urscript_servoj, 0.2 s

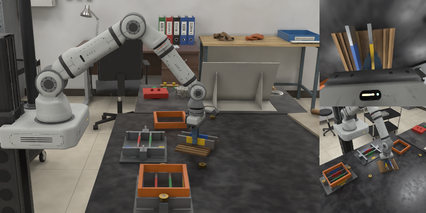R joints -3 51 90 0 38 25, 654 35 36, 0 0 -100, -38 -92 0, 8. Torso joints 534. Base. Camera 543 -1612 719, -3 95 -31, 100 3 1
servoj([-0.0576, 0.8914, 1.5787, 0.0071, 0.6715, 0.4439])
rq_move(237)
set_torso([0.534])
set_base([0.000, 0.000, 0.0000])

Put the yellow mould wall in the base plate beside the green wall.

servoj([-0.0565, 0.8602, 1.5931, 0.0073, 0.6872, 0.4421])
rq_move(255)
